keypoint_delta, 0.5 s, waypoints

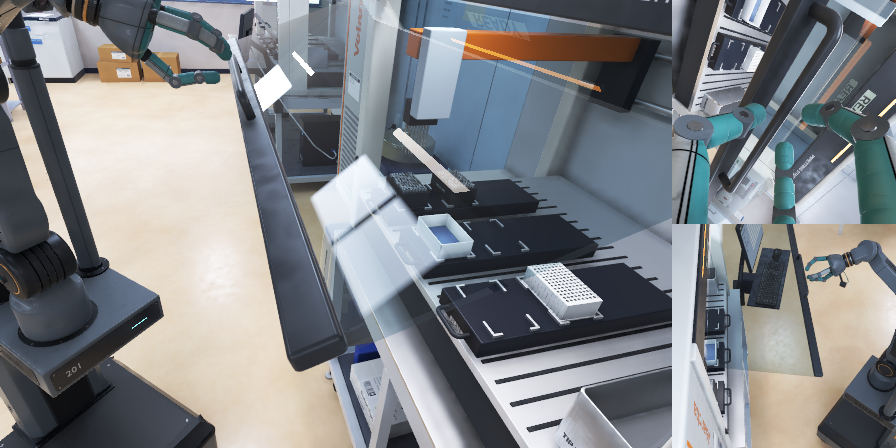R -166 123 633, 88 42 23, 41 -91 11, 36, tips 0 -26 147, 22 13 146, -23 13 147. Camera 562, 3 53 85, 100 -6 0

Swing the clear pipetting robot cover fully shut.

R528510507503496500499503499t500500500i500501501m500500500
